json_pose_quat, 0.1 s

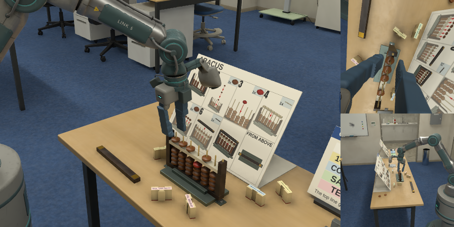R 592 -241 147, 12 2 -99, 98 18 13, 34. Base. Camera 54 -1127 709, 44 78 -45, 87 -49 1
{"arm": {"position": [0.592, -0.241, 0.147], "rotation": [0.040, 0.639, 0.767, 0.049], "gripper": 0.034}, "base": [0.000, 0.000, 0.000]}

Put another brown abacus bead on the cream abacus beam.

{"arm": {"position": [0.605, -0.212, 0.178], "rotation": [0.039, 0.632, 0.772, 0.050]}}
